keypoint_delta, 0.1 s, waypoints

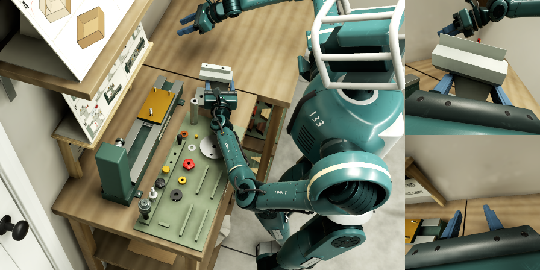R -29 1154 1334, -82 57 12, 14 0 99, 50. L 106 1221 1143, -1 1 100, 100 0 1, 71. Base. Camera 1324, 3 80 59, 100 -4 0

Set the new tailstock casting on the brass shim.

R500500500 L500471500490500500510500500 B500500500
